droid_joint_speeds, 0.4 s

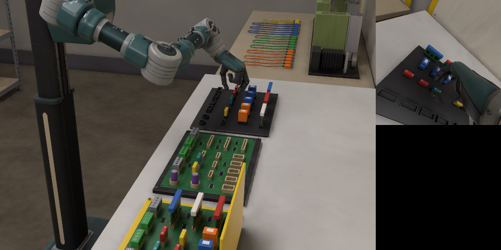R joints 66 8 -85 94 30 -89 83, 524 142 67, 0 0 -100, 100 1 0, 30, tips 15 24 124, 24 69 125, 6 69 125, -10 41 66, -21 39 60. Torso joints 770. Base. Camera 791 -1431 697, -24 87 -44, 96 26 0

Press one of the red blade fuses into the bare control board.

[-0.02, -0.20, -0.01, -0.20, -0.05, 0.00, 0.02, 0.68, 0.000, 0.000, 0.000, 0.000, 0.000, 0.000, 0.000, 0.000, 0.000, 0.000, 0.000, 0.000, 0.000, 0.000, 0.000, 0.000, 0.000, 0.000, 0.000]
